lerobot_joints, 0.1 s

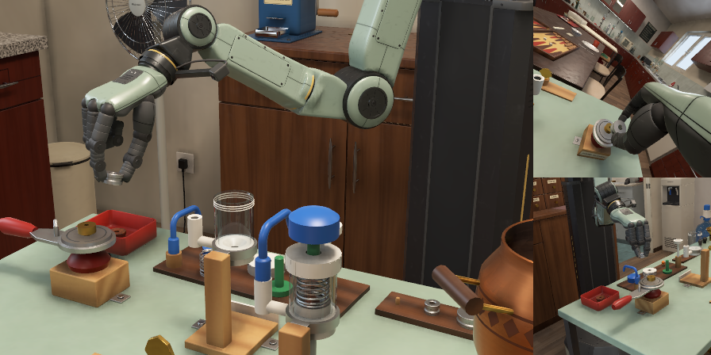R joints 21 12 109 20 -72 -21, 662 -128 186, 27 3 -96, 96 4 27, 13, tips 19 33 149, 21 78 150, 8 54 76, -14 51 68. Torso joints 650. Camera 1268 853 563, -65 -69 -33, -73 69 0
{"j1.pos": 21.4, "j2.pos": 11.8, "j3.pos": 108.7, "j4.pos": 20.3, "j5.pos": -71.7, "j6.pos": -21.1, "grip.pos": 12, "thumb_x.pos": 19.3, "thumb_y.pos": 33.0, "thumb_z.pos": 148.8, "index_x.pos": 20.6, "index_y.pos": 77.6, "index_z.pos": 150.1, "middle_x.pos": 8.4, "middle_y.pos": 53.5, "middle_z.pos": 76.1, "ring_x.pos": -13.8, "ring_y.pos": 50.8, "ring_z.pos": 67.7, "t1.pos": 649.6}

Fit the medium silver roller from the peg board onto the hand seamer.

{"j1.pos": 21.0, "j2.pos": 20.7, "j3.pos": 98.4, "j4.pos": 15.1, "j5.pos": -76.7, "j6.pos": -18.7, "grip.pos": 0, "thumb_x.pos": 20.6, "thumb_y.pos": 46.2, "thumb_z.pos": 145.7, "index_x.pos": 22.6, "index_y.pos": 64.3, "index_z.pos": 146.3, "middle_x.pos": 8.4, "middle_y.pos": 53.6, "middle_z.pos": 76.0, "ring_x.pos": -13.8, "ring_y.pos": 50.8, "ring_z.pos": 67.6, "t1.pos": 649.6}
